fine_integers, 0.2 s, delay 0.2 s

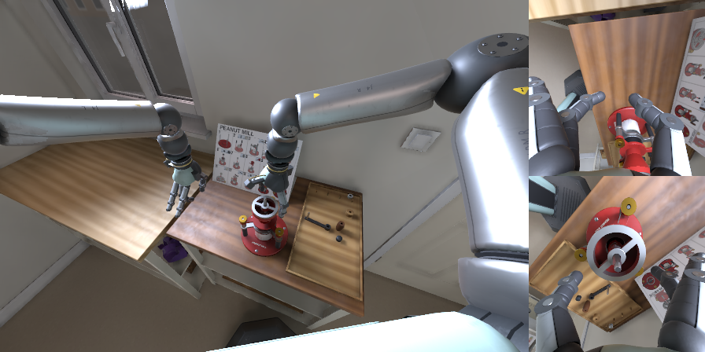R 492 -78 218, 1 8 -100, 91 41 5, 102, tips 0 -61 145, 23 100 131, 0 58 146, -23 102 129. L 582 189 185, 0 0 -100, 79 -62 0, 34, tips 0 27 145, 23 -101 131, 0 -25 147, -23 -101 130. Base. Camera 137 -9 698, 70 -9 -71, -13 -99 0
49209,-7836,21812,-16913,-26063,-1171,10193,0,-6143,14490,2303,10042,13120,0,5820,14622,-2303,10250,12933,58219,18869,18457,28224,13710,22,3393,0,2680,14473,2303,-10059,13101,0,-2483,14652,-2303,-10141,13032,0,0,0

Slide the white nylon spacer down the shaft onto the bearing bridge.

51632,-16089,20379,-15772,-27060,-833,9021,0,-5602,14523,2303,10248,12914,0,5042,14663,-2303,10237,12911,58238,18735,18470,28236,13713,30,3357,0,2669,14502,2303,-10303,12869,0,-2495,14646,-2303,-10305,12951,-8,-12,-2
